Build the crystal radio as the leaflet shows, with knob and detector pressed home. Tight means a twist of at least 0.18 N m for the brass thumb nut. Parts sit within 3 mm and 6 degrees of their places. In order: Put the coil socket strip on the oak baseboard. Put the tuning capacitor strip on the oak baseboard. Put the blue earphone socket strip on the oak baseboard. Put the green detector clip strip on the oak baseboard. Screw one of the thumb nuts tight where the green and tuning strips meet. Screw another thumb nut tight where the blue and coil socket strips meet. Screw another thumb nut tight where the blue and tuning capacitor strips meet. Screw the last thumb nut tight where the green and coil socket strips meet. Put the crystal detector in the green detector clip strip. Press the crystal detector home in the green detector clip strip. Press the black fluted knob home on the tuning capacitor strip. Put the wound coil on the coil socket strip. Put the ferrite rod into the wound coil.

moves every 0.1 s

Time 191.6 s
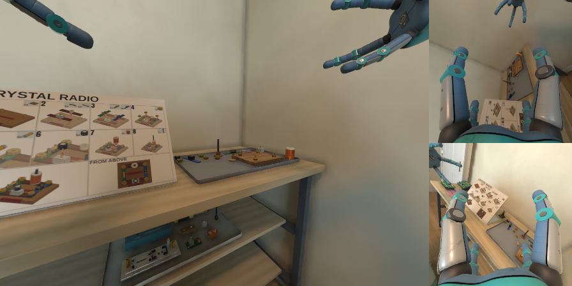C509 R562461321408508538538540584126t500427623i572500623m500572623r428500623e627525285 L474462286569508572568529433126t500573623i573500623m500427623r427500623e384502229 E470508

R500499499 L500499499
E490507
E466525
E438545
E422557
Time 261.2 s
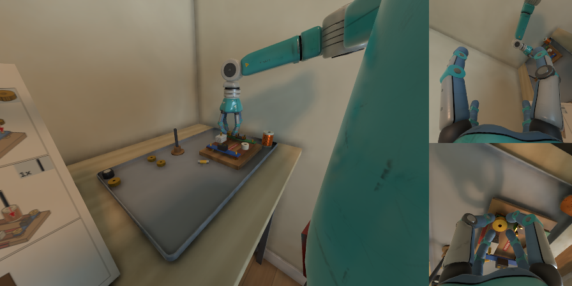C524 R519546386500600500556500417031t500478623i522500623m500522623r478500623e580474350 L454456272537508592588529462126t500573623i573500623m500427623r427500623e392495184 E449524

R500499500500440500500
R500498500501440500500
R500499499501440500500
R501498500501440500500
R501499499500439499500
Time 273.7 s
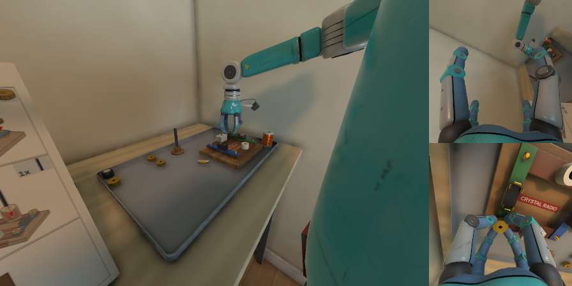C524 R519548386500600500405500470020t500483622i517500623m500516623r484500623e579474350 L454456272537508592588529462126t500573623i573500623m500427623r427500623e392495184 E449524

R500498499500553500500
R500498499500534501500
hold
R500498499500502500500
hold
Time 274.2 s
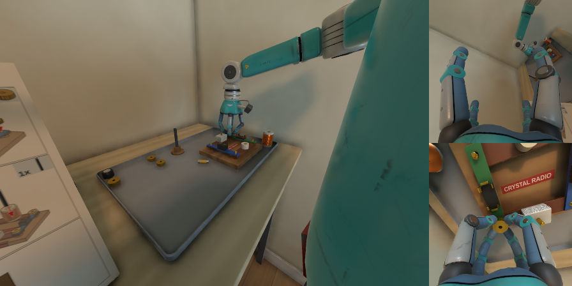C524 R519548386500600500402500520020t500483622i517500623m500516623r484500623e579474350 L454456272537508592588529462126t500573623i573500623m500427623r427500623e392495184 E449524

hold
Rt500508496i486500493m500487493r513500494
Rt500503499i495500498m500495498r505500498
Rt500499500i501500500m500501500r499500500
Rt500498500i502500500m500502500r498500500
Rt500497500i503500500m500503500r497500500
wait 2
Ri502500500m500503500r498500500
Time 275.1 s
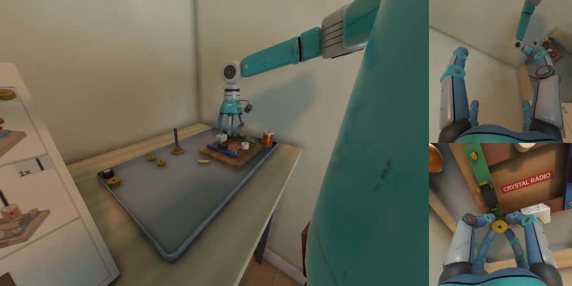C524 R519548386500600500402500520027t500479623i520500623m500520623r480500623e579474350 L454456272537508592588529462126t500573623i573500623m500427623r427500623e392495184 E449524

R501498500500496500500r498500500
R501495499500477500500t500499500r498500500
R501491499500456500500i501500500
R501493499500446500500m500501500
R500496499500444500500
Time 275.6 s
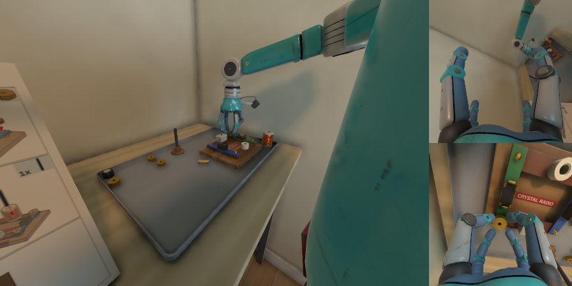C524 R519546386500600499410499457030t500478623i522500623m500522623r478500623e580473350 L454456272537508592588529462126t500573623i573500623m500427623r427500623e392495184 E449524

R500499499500444499500
R501499500501444499500
R501499500501444500500
R501498499500443500500e500497500
R500498499500443500500
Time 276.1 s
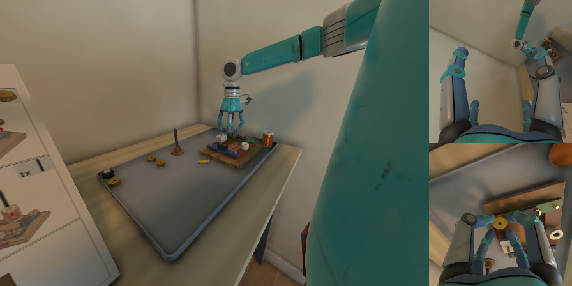C524 R519546386500600499492499400031t500478623i522500623m500522623r478500623e580474350 L454456272537508592588529462126t500573623i573500623m500427623r427500623e392495184 E449524

R500499500501443500500
R501500500501444500500
R501499500500444500500
R501498499500444500500
R500498499500443500500
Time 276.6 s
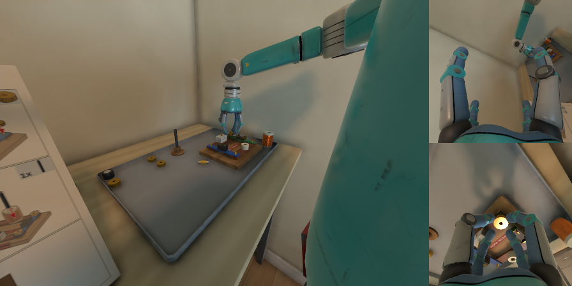C524 R519546386500600499582500443031t500478623i522500623m500522623r478500623e580474350 L454456272537508592588529462126t500573623i573500623m500427623r427500623e392495184 E449524

R500498500501444500500
R500499500501444500500
R501499499501443500500
R501499499500444499500
R500498500500444499500
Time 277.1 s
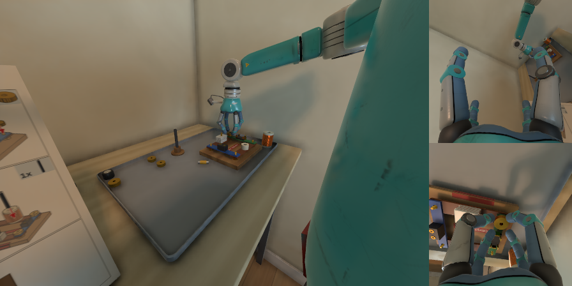C524 R519546386500600499590500543031t500478623i522500623m500522623r478500623e580474350 L454456272537508592588529462126t500573623i573500623m500427623r427500623e392495184 E449524

R500498500500443500500
R500499500500444500500
R501499499500444500500
R500499499500444500500e500497500
R500499500501444500500
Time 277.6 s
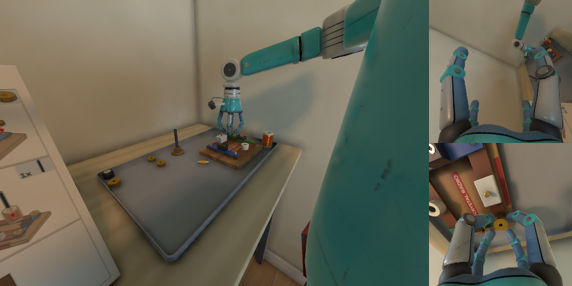C524 R519546386500600499509501600031t500478623i522500623m500522623r478500623e580474350 L454456272537508592588529462126t500573623i573500623m500427623r427500623e392495184 E449524

R500502500501443500500
R501506499500448500500
R501505499500467500500
R501501500500488500500
R500498500
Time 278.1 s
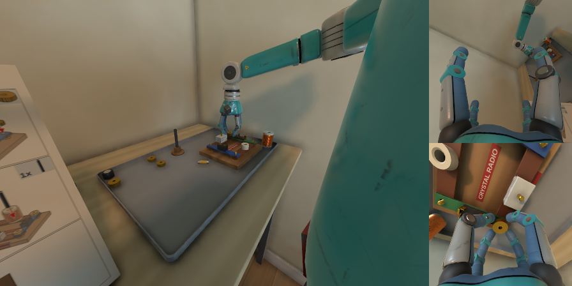C524 R519548386500600499450500586031t500478623i522500623m500522623r478500623e580475350 L454456272537508592588529462126t500573623i573500623m500427623r427500623e392495184 E449524

hold
Rt500503500i496500500m500496500r504500500
R501499500t500504500i495500500m500495500r505500500
Rr505500500
R501499500t500504501i495500500m500495500r501500500
R501498500500504500500t500504501m500499500
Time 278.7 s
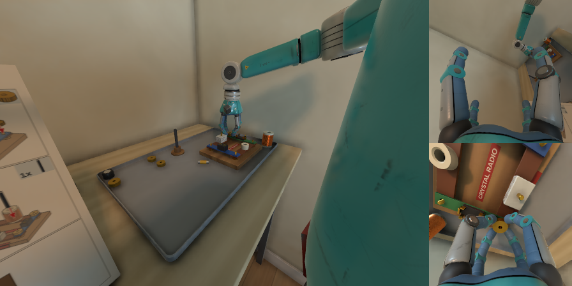C524 R519548386500600499451500587023t500482623i518500624m500519624r480500624e580475350 L454456272537508592588529462126t500573623i573500623m500427623r427500623e392495184 E449524

R501499500500523500500t500502499i495500498m500495498r507500497
R501499500500544500500t500506496i489500494m500488494r514500494
R500499500500554501500t500508495i487500493m500486493r514500494
R500499500500556501500
R500498500500557500500t500507496m500488494
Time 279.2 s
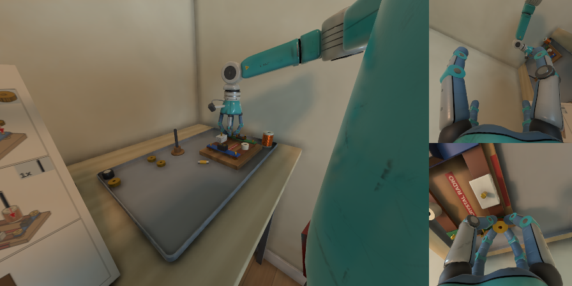C524 R519548386500600500532500595020t500483622i516500623m500517623r483500623e580475350 L454456272537508592588529462126t500573623i573500623m500427623r427500623e392495184 E449524

R500498500500557500500
R501498500500556501500
R501498499500556501500
R500498499500556500500
R500498499500556500500
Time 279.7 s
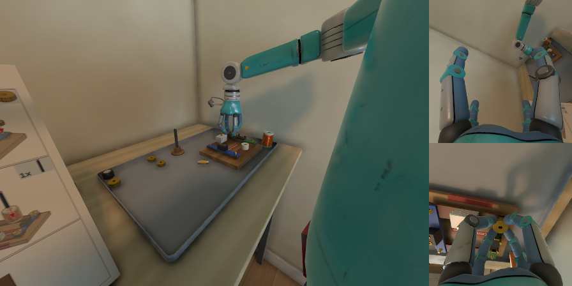C524 R519548386500600500598500520020t500483622i516500623m500517623r483500623e580476350 L454456272537508592588529462126t500573623i573500623m500427623r427500623e392495184 E449524

R500498499500557501500e500497500
R500498499500557501500
R500498499500557501500
R500498499500556501500
R500498499499556501500t500508497i486500493m501486494r513500494
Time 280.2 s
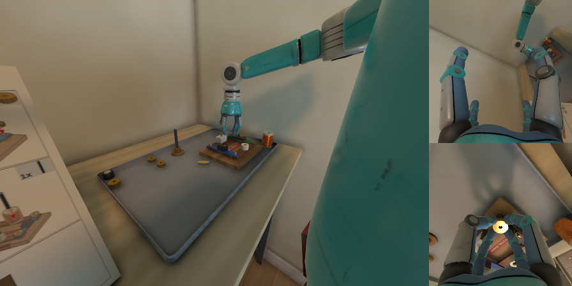C524 R519549386500600500566500425020t500483622i517500623m500517623r483500623e580475350 L454457272537508592588529462126t500573623i573500623m500427623r427500623e393496183 E449524

R500498499499556501500i487500493m501487494r512500494
R500498499500556500500t500507497i488500494m501488495r511500495
R500498499500556500500t500508496i486500493m501487494r513500494
R500498500500557500500t500507496i488500494m501489494r511500495
R500499500500556501500m501489494
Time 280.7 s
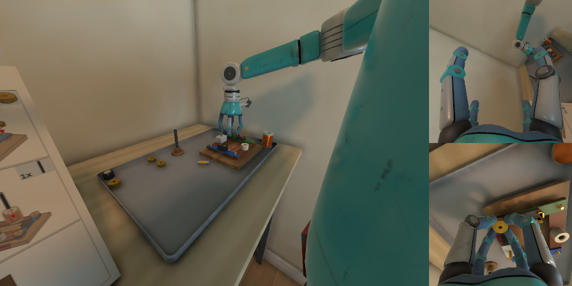C524 R519549386500600500468500405020t500483622i517500623m500517623r483500623e580476350 L454457272537508592588529462126t500573623i573500623m500427623r427500623e393496184 E449524

R500498500500556501500m501488494
R501498500499556501500i487500493m501488494r512500494e500497500
R501498500499557500500t500509496i485500493m502486494r514500494
R500498500500557500500t500507497i488500494m502489495r511500495
R500498500500557500500m502488495
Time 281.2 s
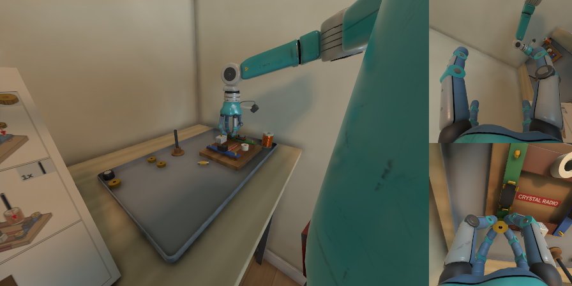C524 R519549386500600500402500481020t500483622i517500622m500517622r483500623e579476350 L454457272537508592588529462126t500573623i573500623m500427623r427500623e393496183 E449524

R501498500500552501500i487500493m502488494r512500494
R501499500500533500500i488500494m502489495r511500495
Rm502489495
R501498500500502500500m502488494
Rm502488494
Rt500505498i491500496m502491497r508500497
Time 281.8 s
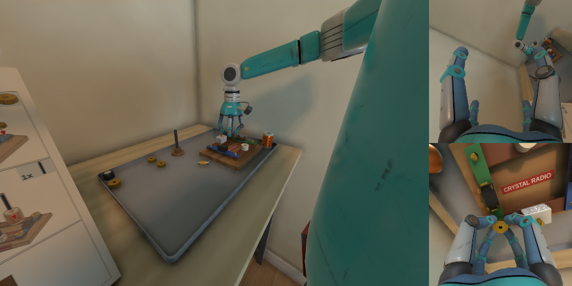C524 R519549386500600500402500520022t500483622i518500623m500518623r483500623e580476350 L454457272537508592588529462126t500573623i573500623m500427623r427500623e393496183 E449524

Rt500502499i497500499m501497499r503500499
Rt500499500i501500500m500501500r499500500
Rt500498500i502500500m500502500r498500500
Rt500497500i503500500m500503500r497500500
hold
R500499499
Rt500499500i501500500r498500500
R500498499500496500500t500499500i501500500m500501500r498500500
